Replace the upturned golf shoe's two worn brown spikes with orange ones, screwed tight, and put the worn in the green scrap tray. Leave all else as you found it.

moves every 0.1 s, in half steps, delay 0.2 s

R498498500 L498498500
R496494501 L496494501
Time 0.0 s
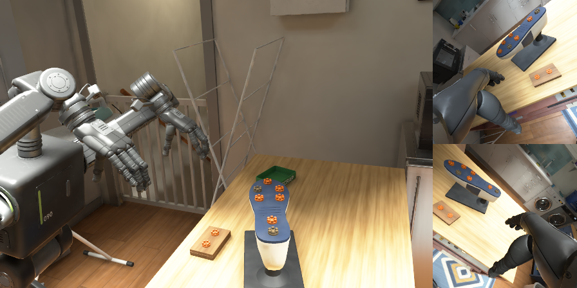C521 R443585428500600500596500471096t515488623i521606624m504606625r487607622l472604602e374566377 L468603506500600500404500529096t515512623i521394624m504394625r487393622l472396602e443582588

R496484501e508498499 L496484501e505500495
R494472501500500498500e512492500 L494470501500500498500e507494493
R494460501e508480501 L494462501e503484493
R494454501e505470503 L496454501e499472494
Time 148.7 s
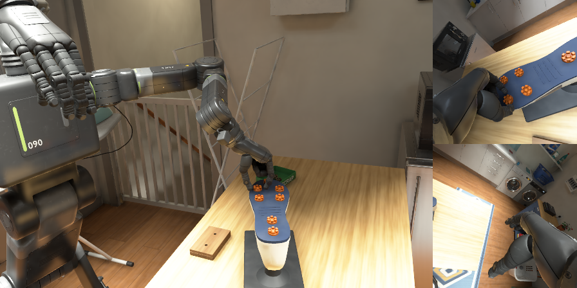C521 R441531382500600500578500438096t515488623i521606624m504606625r487607622l472604602e365523362 L519616473500600499401500487015t515474624i515432626m506457574r490460566l478460559e493554548

Re484492499 L498506498504388503500e511470421
Re484492499 L501504496502388502500e504448426
L503502496502388502500e497436433
L503502496502400502500t500495500i500506500e494444450
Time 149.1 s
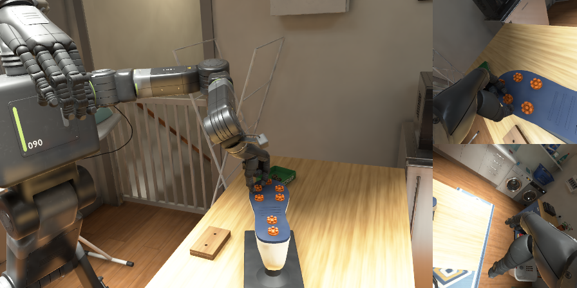C521 R441531382500600500578500438096t515488623i521606624m504606625r487607622l472604602e365523362 L519616473500600499438500421015t515474624i515432626m506457574r490460566l479461560e497554529

L503502496502426500500e494462475
L505502497502454500500t500495500i500507500
Lt500495500i500502499
L503504496500496502500t501497499i501507498
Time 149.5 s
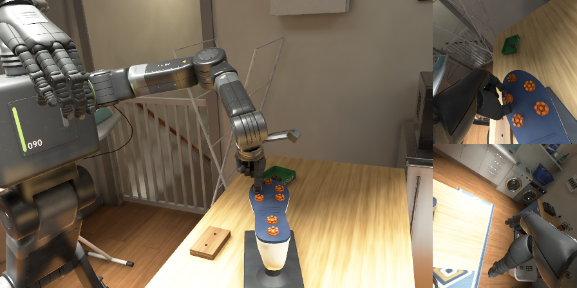C521 R441530382500600500578500438096t515488623i521606624m504606625r487607622l472604602e365523362 L519616473501600500496500400010t515470625i515435626m506457574r490460566l479461560e496545514

L503504496t501492497i501511496m500500498r500499498l500500498
Lt502487496i502516496m500500497r500500497
L503504496500502500500i502514496m500500497r500500497l501500497
L503504496500514500500m500500497r500500497
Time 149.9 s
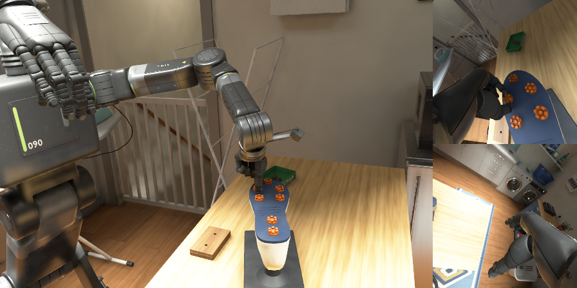C521 R441531382500600500578500438096t515488623i521606624m504606625r487607622l472604602e365523362 L519616473500600500501500400008t515470624i515437625m506456573r490460565l479461559e496545513

L503504496500532500500m500500497r500500497l501499497e501478535
L503504496500560500500t501487496m500500497r500500497
L505504497500582500500
L503504496500598500500m500500497r500500497l500500498e497466570
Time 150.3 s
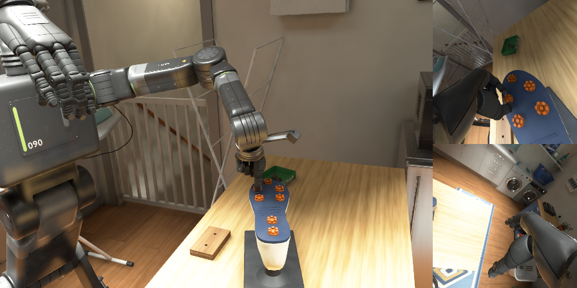C521 R441531382500600500578500438096t515488623i521606624m504606625r487607622l472604602e365523362 L519616473500600500485500401008t516470624i515437626m506456569r490460561l479460555e496544514

L503504496500606500500
L503504496500610500500
L503504496500610500500m500500497r499499498l500499498e489506616
L503504496500610500500
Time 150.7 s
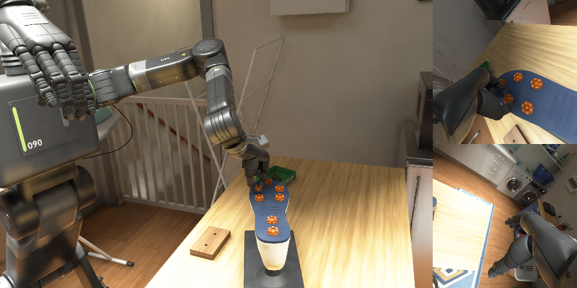C521 R441531382500600500578500438096t515488623i521606624m504606625r487607622l472604602e365523362 L519616473500600500425500434008t516469624i515437626m506456566r491460558l479460553e496540524

L503506496500610500500e474528636
L503504496500612500500m500499499r500498499l500499499
L502504498500610500500
L502504498500602500500
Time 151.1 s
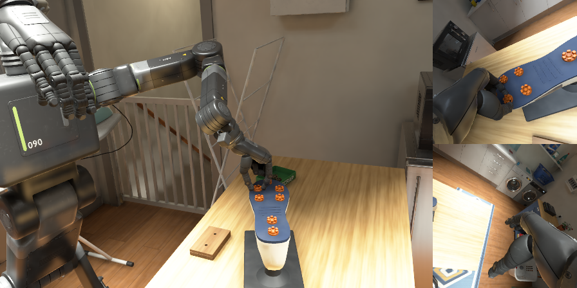C521 R441530382500600500578500438096t515488623i521606624m504606625r487607622l472604602e365523362 L519616473500600500400500506008t516469624i515437626m506456563r490459557l479459551e493542544

L502506498500592502500
L502506498500582502500
L502506498500574502500
L502506498500568500500
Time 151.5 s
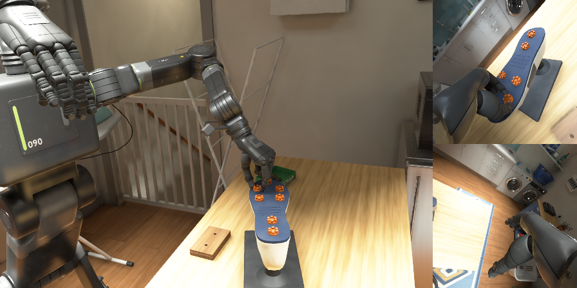C521 R441531382500600500578500438096t515488623i521606624m504606625r487607622l472604602e365523362 L519616473500600501428500569008t516469624i515437626m506455563r490458556l478458551e488546560

L504506499500568500500
L504506499500570500500e491528521
L504504499502572500500e495540515
L504504499502574500500e501540506
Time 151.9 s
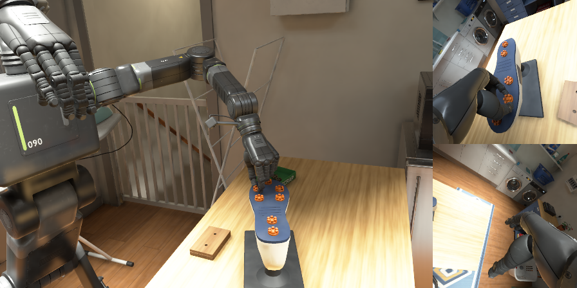C521 R441531382500600500578500438096t515488623i521606624m504606625r487607622l472604602e365523362 L519616473501600500468500595008t516470624i515437626m506455563r490458556l478458551e486547563

Re488494500 L504504499502586500500e508536485
L502504498500596502500t500490497i502511497r500499500
L502504498500586502500t500496499i501504499
L505504497500560500500t500501500i500499500r500501500
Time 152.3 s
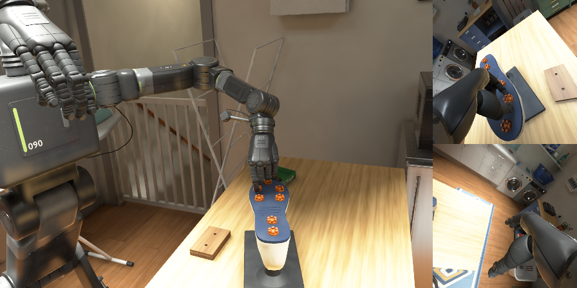C521 R441531382500600500578500438096t515488623i521606624m504606625r487607622l472604602e365523362 L519616473500600500523500597008t516470624i515437626m506455563r490458556l478458551e489555558

L503504496502522498500t500501500r500501500
L502504498502482500500t499502500i499499500
L502504498502446500500t499502500i499498500
L504504499500422500500t500503500i500496500
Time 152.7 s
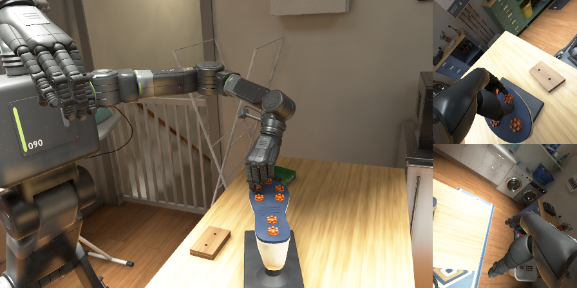C521 R441531382500600500578500438096t515488623i521606624m504606625r487607622l472604602e365523362 L519616473500600500553500585011t516472624i515436626m506455563r490458556l478458551e493558549

L505502497500414500500t500502500i500496500e462478583
L505502497498418500500t500501500i500496500
L503502494500424500500m500500501
L501502496500424500500m500501505r500501502l500501501
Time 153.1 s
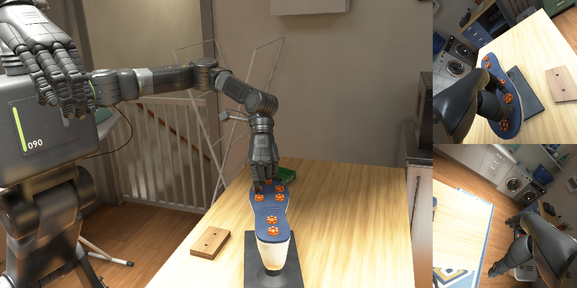C521 R441530383500600500578500438096t515488623i521606624m504606625r487607622l472604602e365523362 L519616474500600501503499600016t516474624i515432626m506455563r490458556l478458551e489556559

L501502496500424500500i500500499
L503502496500424500500l500501501
L503502496500422500500i500501500m500500502r500499504l501501505
L505502497500416498500m500499503r500500505l501501504
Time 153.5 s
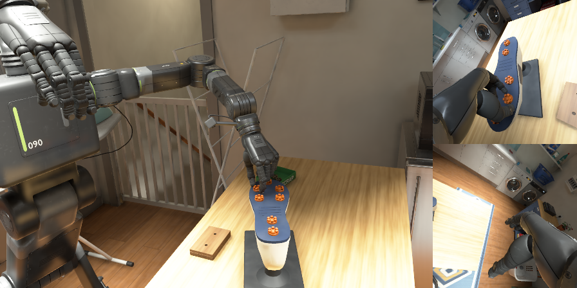C521 R441531382500600500578500438096t515488623i521606624m504606625r487607622l472604602e365523362 L518616474500600500452499588016t516474624i515431625m506456567r490459558l478459552e486554564

L505502497500410498500t499500500m500499504r500501504
L505502495500400500500m500500502r500500502l500500502
L505502495500392500500m500500502r500500502
L505502497502386500500m500500502l500500502e530496428
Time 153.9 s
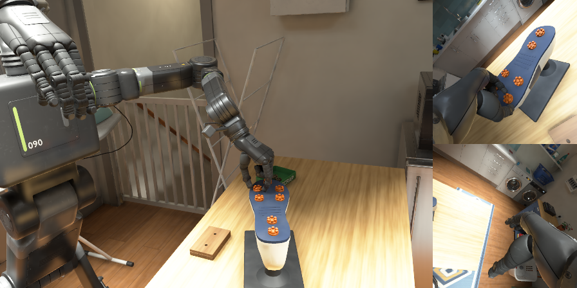C521 R441531382500600500578500438096t515488623i521606624m504606625r487607622l472604602e365523362 L519616474500600500411500546016t515474624i515431625m506455571r490459562l479460556e488555561

L505502497502386500500r500500502l500500502
L502504498504386501500m500500502
L500506498504388501500r500501502e517502422
L500504498504388503500m500501501l501500501e512474423
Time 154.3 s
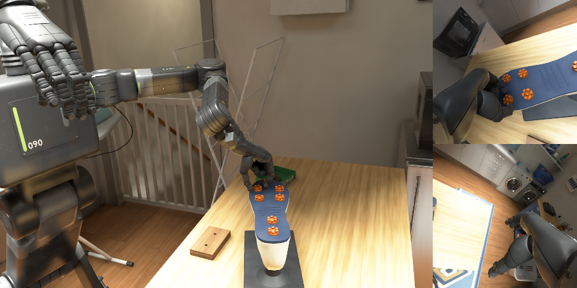C521 R441531382500600500578500438096t515488623i521606624m504606625r487607622l472604602e365523362 L519616473500600498405500470016t515474624i515431625m507456573r490459565l478461558e494555544

L500502498504388503500e504450428
L500502498502388502500e499436431
L503504496502400500500t500495500i500505500e494442446
L505504497502424500500e495460471
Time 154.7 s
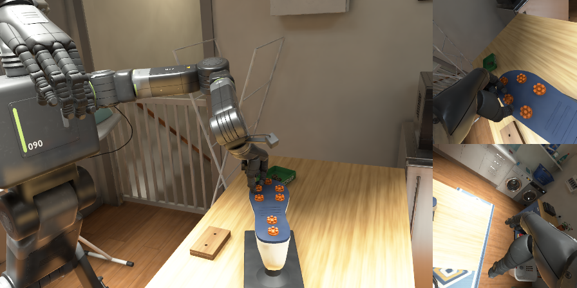C521 R441530382500600500578500438096t515488623i521606624m504606625r487607622l472604602e365523362 L519616474500600499454500411015t515474624i515432625m507457574r490460566l479461559e497553525

L503504496502452502500i500505500
L503504496500478502500t501500500i500501500
Lt501496499i501506498m500500499r500500499l500500499
L505504497t501490497i501510497m500500497r500500497l500500497
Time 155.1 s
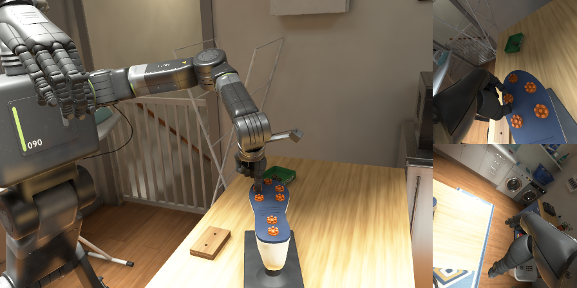C521 R441530382500600500578500438096t515488623i521606624m504606625r487607622l472604602e365523362 L519616473500600500500500400010t515471624i515436626m507457574r490460566l479461559e496546514

Lt501487496i502512496
L505504497500502500500m500500497r500500497l500500497
L505504497500514500500m500500497r500500497
L505504497500532500500i501511497m500500497l501499498
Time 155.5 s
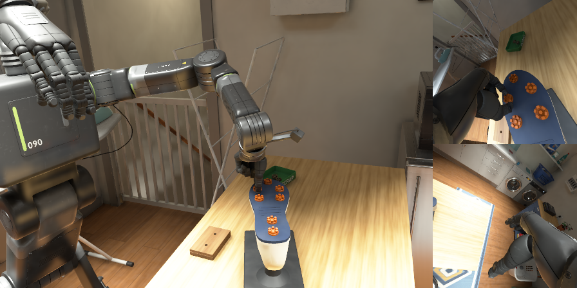C521 R441531382500600500578500438096t515488623i521606624m504606625r487607622l472604602e365523362 L519616473500600500501500400007t516469624i516438625m507457571r491460564l479460557e496546513

L505504497500558500500m500500497r500500497l501499498e499470542
L505504497500580500500m500500497l500499498
L505504497500596500500m500500497r499500497l500500498
L505504497500606500500
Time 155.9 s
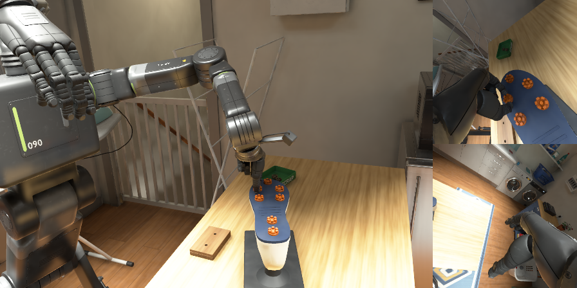C521 R441531382500600500578500438096t515488623i521606624m504606625r487607622l472604602e365523362 L519616473500600500472500404007t515469624i515437625m507456568r491460560l479460554e496544516

L505504497500610500500t501489497m500500497r500499498l500499498e492474600
L503504496500610500500
L503504496500610500500e482510625
L503504496500610500500m500499499r499499499
